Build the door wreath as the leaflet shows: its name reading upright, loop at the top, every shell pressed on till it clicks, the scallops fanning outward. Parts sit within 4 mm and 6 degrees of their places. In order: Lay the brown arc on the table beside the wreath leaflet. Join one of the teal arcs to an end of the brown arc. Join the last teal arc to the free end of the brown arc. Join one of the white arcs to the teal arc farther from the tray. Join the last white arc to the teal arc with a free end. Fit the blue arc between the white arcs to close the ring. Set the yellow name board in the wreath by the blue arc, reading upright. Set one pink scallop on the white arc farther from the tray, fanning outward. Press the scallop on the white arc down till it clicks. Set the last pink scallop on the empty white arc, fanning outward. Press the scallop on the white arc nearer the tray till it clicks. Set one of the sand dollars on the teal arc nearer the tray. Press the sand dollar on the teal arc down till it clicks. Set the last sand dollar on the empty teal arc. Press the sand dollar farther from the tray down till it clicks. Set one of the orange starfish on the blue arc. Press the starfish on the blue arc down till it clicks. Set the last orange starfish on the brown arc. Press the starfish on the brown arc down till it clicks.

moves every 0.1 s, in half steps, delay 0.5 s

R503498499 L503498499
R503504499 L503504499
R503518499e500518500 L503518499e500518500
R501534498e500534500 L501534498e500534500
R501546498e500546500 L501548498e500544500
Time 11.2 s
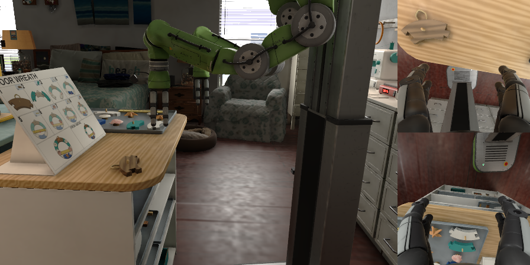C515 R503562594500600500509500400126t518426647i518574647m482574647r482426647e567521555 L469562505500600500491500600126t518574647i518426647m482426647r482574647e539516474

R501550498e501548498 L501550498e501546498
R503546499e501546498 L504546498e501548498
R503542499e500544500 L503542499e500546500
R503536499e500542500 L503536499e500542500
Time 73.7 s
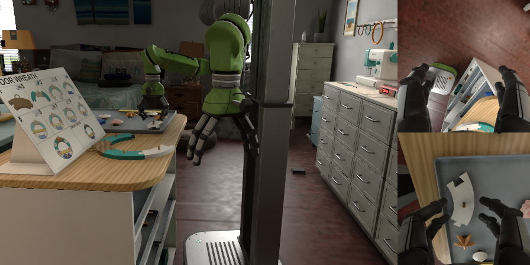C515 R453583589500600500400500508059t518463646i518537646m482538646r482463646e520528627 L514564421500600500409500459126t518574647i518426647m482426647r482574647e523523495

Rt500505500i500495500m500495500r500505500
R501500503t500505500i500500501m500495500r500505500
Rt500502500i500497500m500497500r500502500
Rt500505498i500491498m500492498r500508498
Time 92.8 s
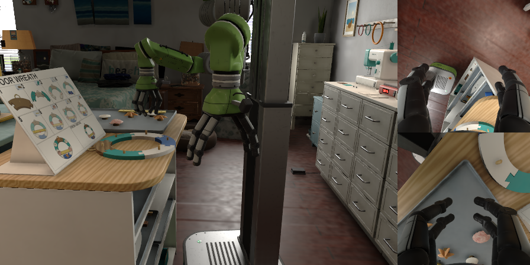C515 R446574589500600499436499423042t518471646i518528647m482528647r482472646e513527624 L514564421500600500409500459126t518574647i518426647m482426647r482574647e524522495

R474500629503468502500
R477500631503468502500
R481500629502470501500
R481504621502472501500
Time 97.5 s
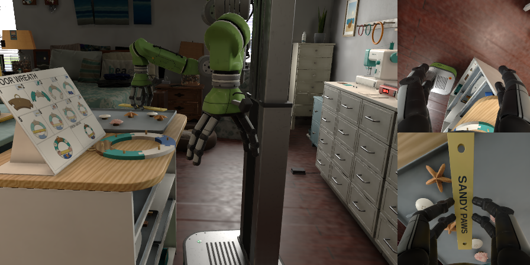C515 R438575609499600501451501413031t518476646i518523646m482523646r482476646e512529625 L514564421500600500409500459126t518574647i518426647m482426647r482574647e523522495

R523498372497530501500
R522498373497530501500
R522498373496532500500
R523500376497532501500e470484429
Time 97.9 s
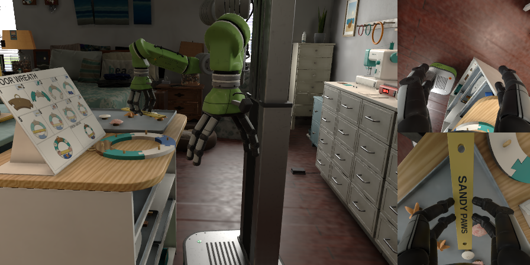C515 R443575582499600501432500426031t518476646i518523646m482523646r482476646e507525619 L514564421500600500409500459126t518574647i518426647m482426647r482574647e523522495

R523504383497528501500e473486428
R520510396497524501500e477488433
R515520425497518501500
R511528455497512501500
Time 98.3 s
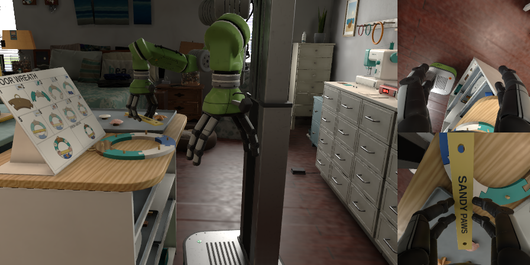C515 R447575554499600502418500443031t518476646i518523646m482523646r482476646e500521607 L514564421500600500409500459126t518574647i518426647m482426647r482574647e523522495

R508520479
hold
R502500501497500501500
hold
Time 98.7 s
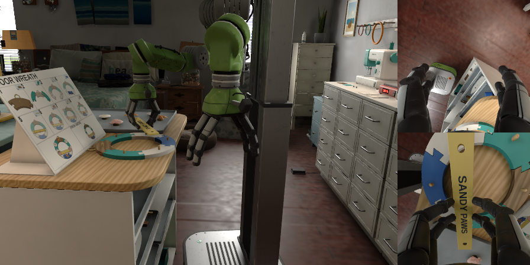C515 R451577531500600502408500461031t518476646i518523646m482523646r482476646e495518592 L514564421500600500409500459126t518574647i518426647m482426647r482574647e523523495

hold
hold
hold
hold
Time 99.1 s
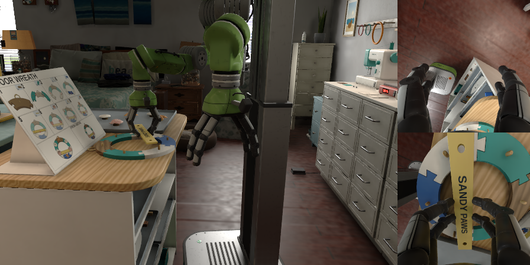C515 R452580526500600501407500464031t518476646i518523646m482523646r482476646e495519591 L514564421500600500409500459126t518574647i518426647m482426647r482574647e523523495

hold
R516500508
R528504512500502500500
R533504515
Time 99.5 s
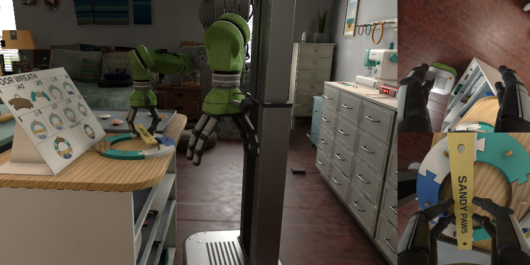C515 R452581526500600501407500464031t518476646i518523646m482523646r482476646e495519591 L514564421500600500409500459126t518574647i518426647m482426647r482574647e523523495

R530504513
R520506510
R510510506
R505514503
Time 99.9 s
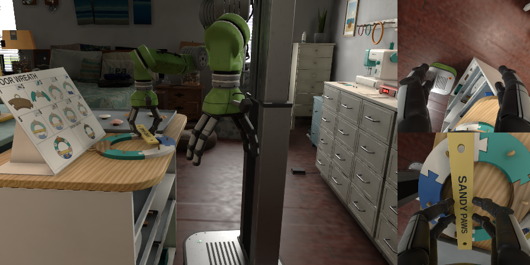C515 R455581527499600500406500465031t518476646i518523646m482523646r482476646e497520592 L514564421500600500409500459126t518574647i518426647m482426647r482574647e523523495

R502518501
R501518503
R501518503
hold
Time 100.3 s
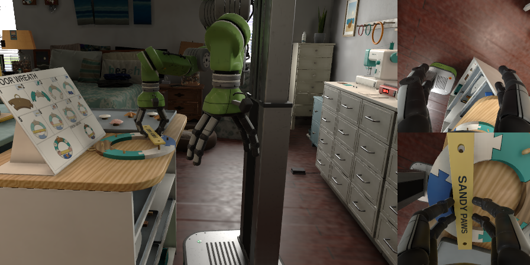C515 R459582529499600500406500465031t518476646i518523646m482523646r482476646e499521595 L514564421500600500409500459126t518574647i518426647m482426647r482574647e523523495

hold
hold
hold
Rt500505498i500493498m500493498r500508498
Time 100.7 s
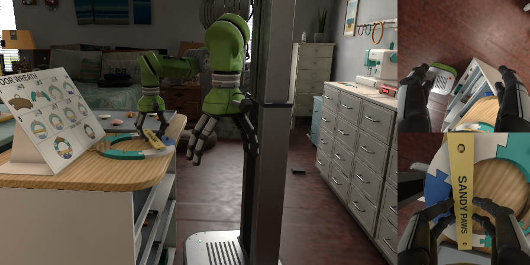C515 R459587529500600501406500465031t518476646i518523646m482523646r482476646e499523595 L514564421500600500409500459126t518574647i518426647m482426647r482574647e523523495

Rt500501500i500499500m500499500r500501500
Rt500499500i500501500m500501500r500499500
Rt500498500i500501500m500501500r500498500
Rt500498500i500502500m500502500r500498500
hold
R500486504
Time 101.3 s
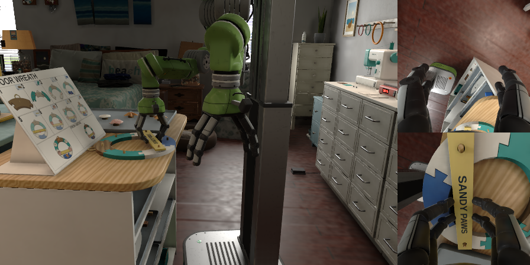C515 R459587529500600501406500465032t518476646i518524647m482524646r482476646e499523595 L514564421500600500409500459126t518574647i518426647m482426647r482574647e523523495

R497460510500498500500i500502500
R483442525500490500500t500495500i500506500m500505500r500495500
R460442551500478500500t500489500i500511500m500511500r500489500
R438456572500468500500t500489500i500511500m500512500r500488500
R424478588500460500500
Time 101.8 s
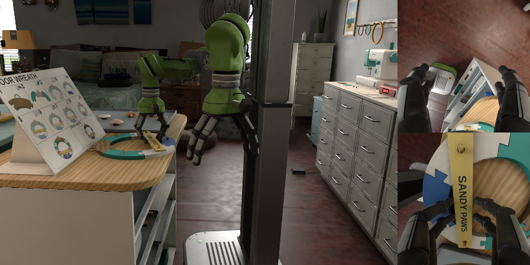C515 R459587529500600501406500465037t518473646i518526647m482526646r482473647e499522595 L514564421500600500409500459126t518574647i518426647m482426647r482574647e523523495

R420496594500456500500r500496500
R418500598502456501500
R416500597502456501500i500501500
R417500595502454501500
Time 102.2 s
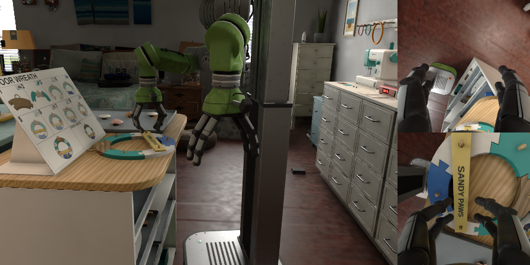C515 R453576536499600500411499455051t518466647i518533647m482532646r482467647e498519600 L514564421500600500409500459126t518574647i518426647m482426647r482574647e523523495

R419498596502454501500
R419498596502456501500
R419500596501456503500
R416500597501456503500
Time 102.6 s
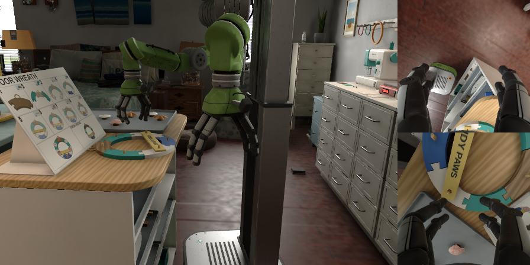C515 R435574556500600499430499429061t518462646i518538647m482539646r482461647e493522606 L514564421500600500409500459126t518574647i518426647m482426647r482574647e523523495

R416498597502456501500
R418498598502456501500
R419498596501456503500
R417498595501456503500
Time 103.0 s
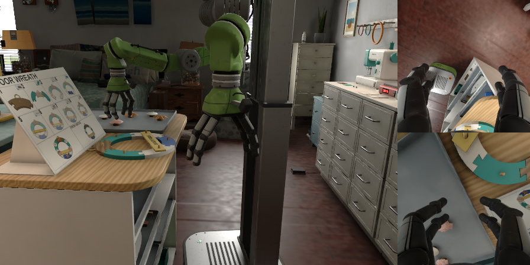C515 R417574576500600499458500409061t518462646i518538647m482539646r482461647e484523611 L514564421500600500409500459126t518574647i518426647m482426647r482574647e524523495

R417498595501456503500
R416498597501456503500
R420500594501458503500
R426504589501460503500
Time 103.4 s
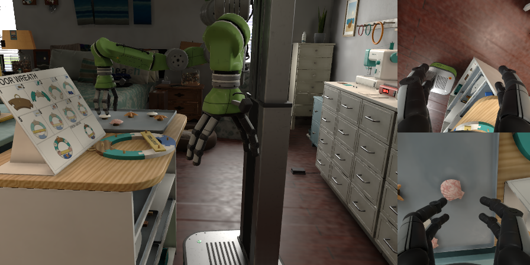C515 R399574596501600499489499401061t518462646i518538647m482539646r482461647e471521616 L514564421500600500409500459126t518574647i518426647m482426647r482574647e524523495

R442512570500468504500
R460522548501478505500
R477522526502486504500
R492512509
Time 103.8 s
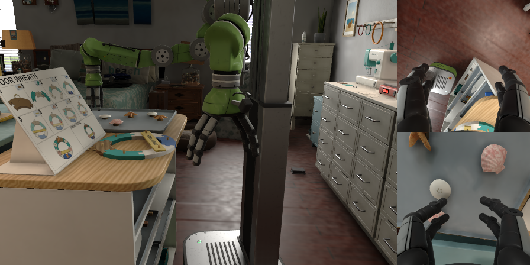C515 R381575616501600499522499403061t518462646i518539647m482539646r482461647e455515623 L514564421500600500409500459126t518574647i518426647m482426647r482574647e524523495

R499502502
hold
hold
hold
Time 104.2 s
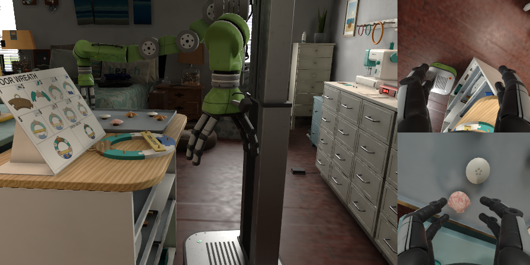C515 R369579630501600499543499410061t518461646i518539647m482539646r482461647e445509629 L514564421500600500409500459126t518574647i518426647m482426647r482574647e524523495

R502518501500498500500
R502536501
R502538501
R502530501499498502500t500503500i500497500m500497500r500503500
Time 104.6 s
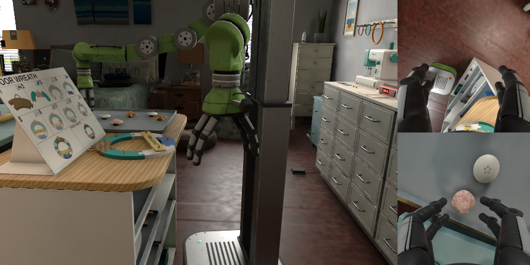C515 R368579630500600500544500410061t518461646i518539647m482539646r482461647e445509629 L514564421500600500409500459126t518574647i518426647m482426647r482574647e524523495

R503518502t500505500i500495500m500495500r500505500
R503506502
Rt500505500i500495500m500495500r500505500
R503500502t500505500i500495500m500495500r500505500
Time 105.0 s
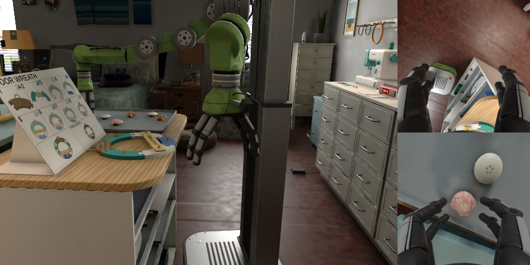C515 R368585630501600500545499411061t518461646i518539647m482539646r482461647e444509629 L514564421500600500409500459126t518574647i518426647m482426647r482574647e524523495

R503502502t500505500i500495500m500495500r500505500
Rt500505500i500495500m500495500r500505500
Rt500505500i500494500m500495500r500505500
Rt500499500i500499500m500495500r500506500
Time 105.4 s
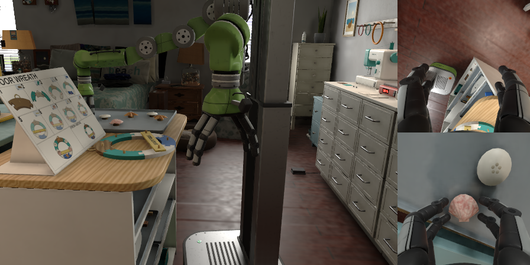C515 R368588630500600499545499411053t518466647i518534647m482535646r482465647e444509629 L514564421500600500409500459126t518574647i518426647m482426647r482574647e524523495

Rt500499500m500495500r500506500
Rm500501500r500502500
Rt500504499i500495499m500498499r500502499
Rr500503499
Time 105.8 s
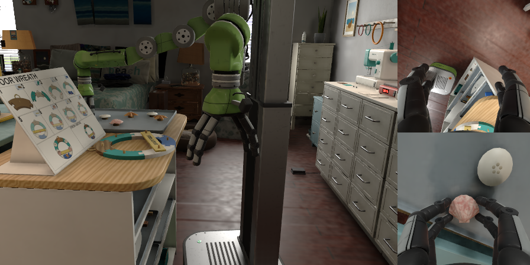C515 R368588630500600499545499411044t518471647i518530647m482529646r482471647e444509629 L514564421500600500409500459126t518574647i518426647m482426647r482574647e524523495

Rm500497499
R506498501
hold
hold
hold
